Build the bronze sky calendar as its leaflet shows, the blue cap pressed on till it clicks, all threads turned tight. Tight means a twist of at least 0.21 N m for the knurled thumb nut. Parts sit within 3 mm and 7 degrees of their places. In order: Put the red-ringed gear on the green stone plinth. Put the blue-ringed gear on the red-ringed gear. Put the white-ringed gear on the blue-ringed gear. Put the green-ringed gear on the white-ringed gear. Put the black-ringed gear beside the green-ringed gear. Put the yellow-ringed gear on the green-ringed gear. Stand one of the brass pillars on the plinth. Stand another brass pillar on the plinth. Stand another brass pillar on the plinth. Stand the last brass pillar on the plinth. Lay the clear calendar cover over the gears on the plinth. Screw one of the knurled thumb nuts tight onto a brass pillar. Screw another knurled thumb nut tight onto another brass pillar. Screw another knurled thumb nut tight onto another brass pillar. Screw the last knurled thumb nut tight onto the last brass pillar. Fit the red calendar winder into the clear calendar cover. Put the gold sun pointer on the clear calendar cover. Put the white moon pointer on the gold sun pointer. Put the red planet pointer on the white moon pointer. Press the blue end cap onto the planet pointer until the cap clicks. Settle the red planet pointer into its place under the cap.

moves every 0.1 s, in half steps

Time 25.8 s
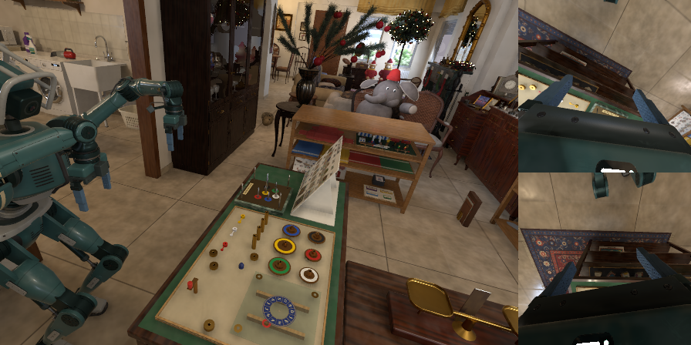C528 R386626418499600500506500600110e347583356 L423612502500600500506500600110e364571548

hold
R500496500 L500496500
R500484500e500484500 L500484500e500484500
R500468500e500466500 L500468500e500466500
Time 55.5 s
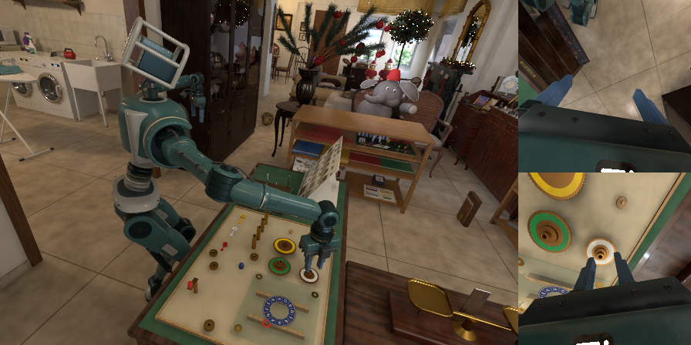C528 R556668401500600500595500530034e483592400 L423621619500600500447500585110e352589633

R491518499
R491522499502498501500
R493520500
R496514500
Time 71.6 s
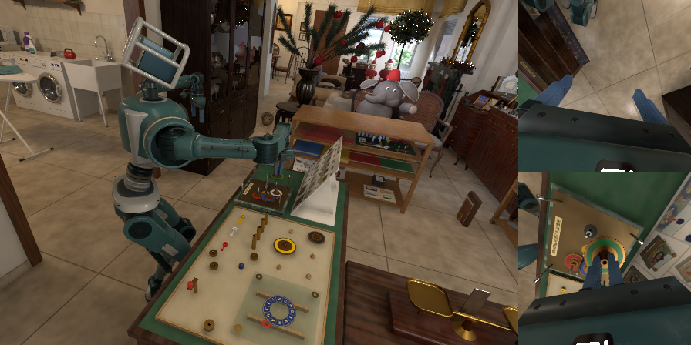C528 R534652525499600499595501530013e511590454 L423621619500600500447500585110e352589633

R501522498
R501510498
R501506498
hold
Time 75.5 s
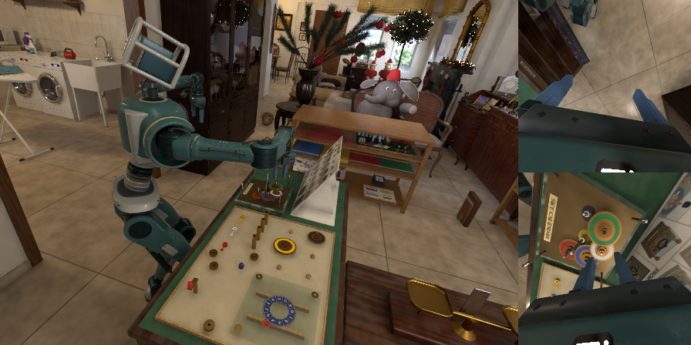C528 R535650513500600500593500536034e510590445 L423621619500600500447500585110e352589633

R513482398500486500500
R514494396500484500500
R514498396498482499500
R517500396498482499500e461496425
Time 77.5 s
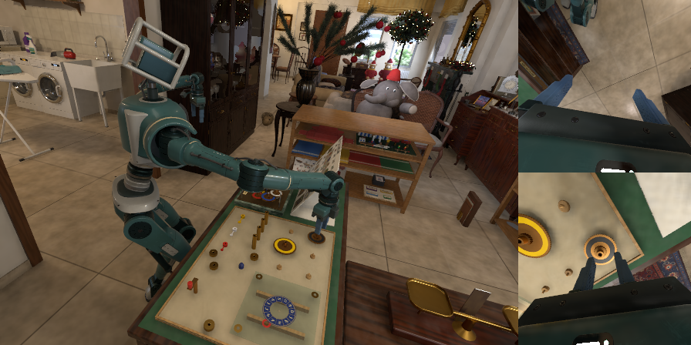C528 R572667448500600500567500574034e502597423 L423621619500600500447500585110e352589633

R500502500
hold
hold
hold
R497504501
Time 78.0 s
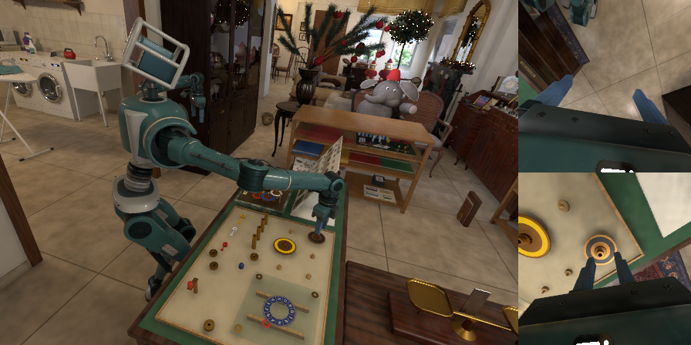C528 R572667448500600500567500574034e502597423 L423621619500600500447500585110e352589633

R496510500
R492518498
R489524495
R490522497
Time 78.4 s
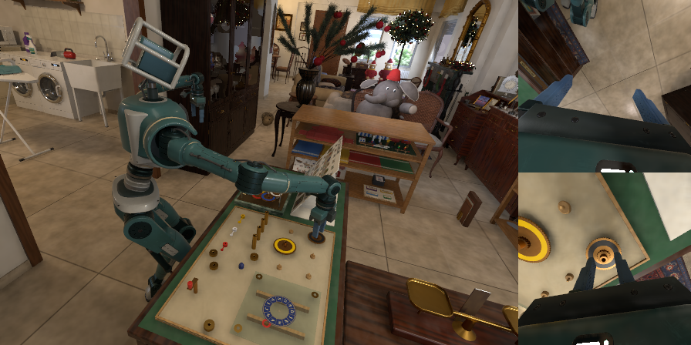C528 R570672447500600500567500574034e501599421 L423621619500600500447500585110e352589633

R497514498
R500506500
hold
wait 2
R500500500500500500466
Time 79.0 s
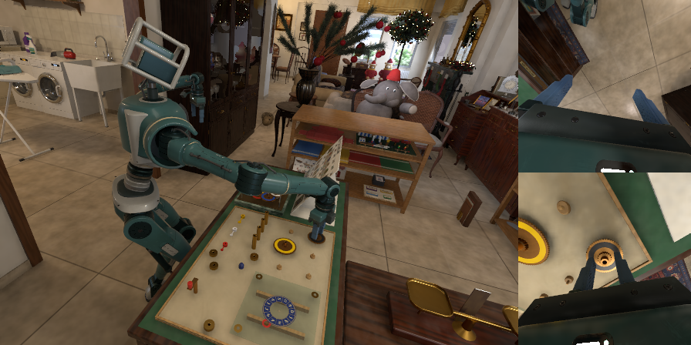C528 R569673447500600500567500574034e501599421 L423621619500600500447500585110e352589633

hold
hold
hold
hold
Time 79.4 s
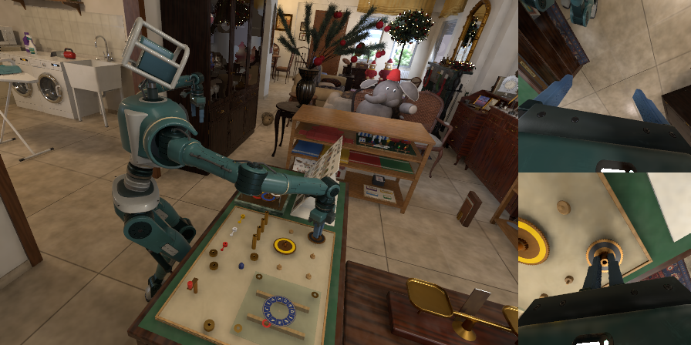C528 R569673447500600500567500574013e501599421 L423621619500600500447500585110e352589633

hold
R500494500
R500484500
R500462500
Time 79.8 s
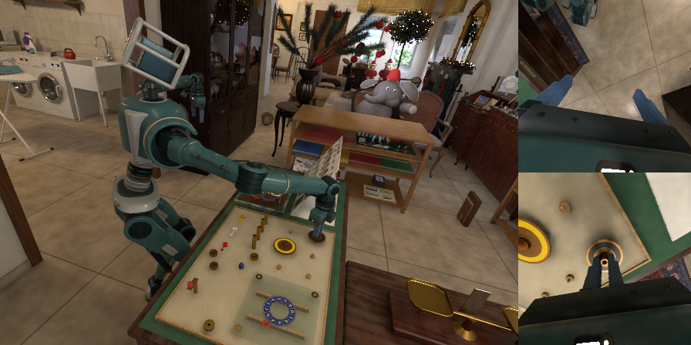C528 R569671447500600500567500574013e501599421 L423621619500600500447500585110e352589633

R500436500
R498414503500498500500
R495398509
R490394517500498500500
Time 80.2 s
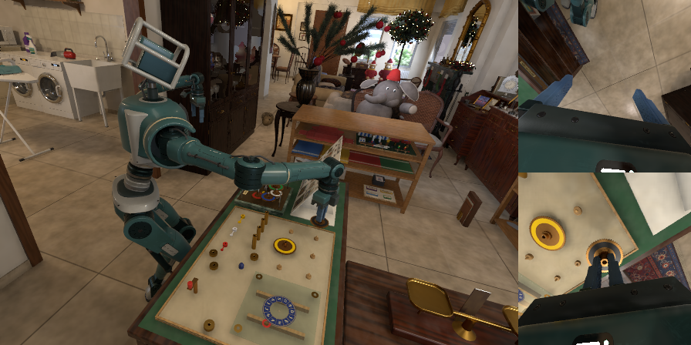C528 R569651448500600500567499575013e500593418 L423621619500600500447500585110e352589633

R485394528500496500500
R476408544499496502500e500464504
R467420562499496502500
R459444576500494500500
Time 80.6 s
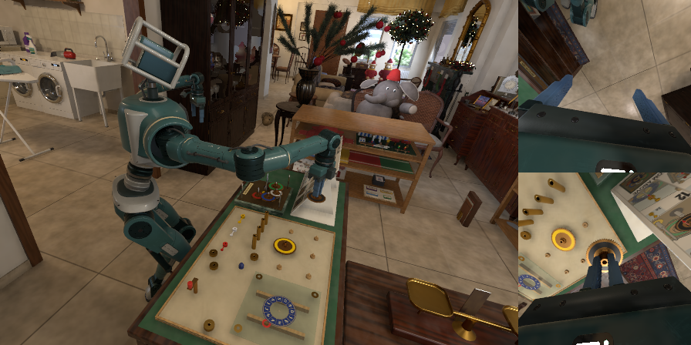C528 R563632460500600500564500577013e500586419 L423621619500600500447500585110e352589633

R453470589500494500500
R449486595500496500500
R448496597499496502500
R449500595501494503500
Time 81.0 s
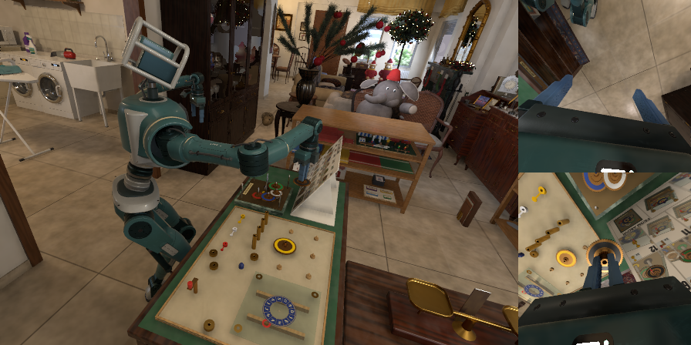C528 R551629480500600499561501579013e502584423 L423621619500600500447500585110e352589633

R451500596502494501500e518490539
R449498600e518486544
R448498597500496500500e520488552
R448500597500494500500e520490559
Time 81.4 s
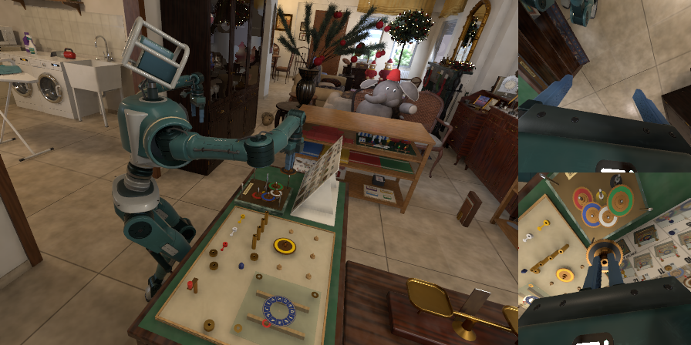C528 R540629502500600499558500581013e506582433 L423621619500600500447500585110e352589633

R448500597500494500500e518492563
R450506594502496501500e518498567
R449520595502496501500e516504570
R455542585500496500500e512508566
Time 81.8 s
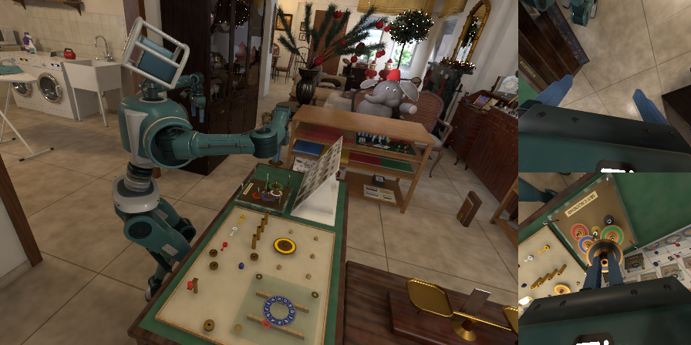C528 R528633523500600499555500583013e510581448 L423621619500600500447500585110e352589633

R466564568500496500500
R475580548
R488582528502498501500
R495566511
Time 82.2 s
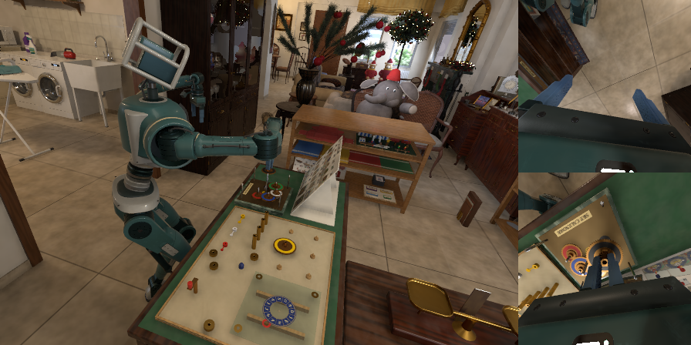C528 R524650532500600499554501584013e511588458 L423621619500600500447500585110e352589633

R498540503501498498500
R500520500
R501508498500500500500
R501504498
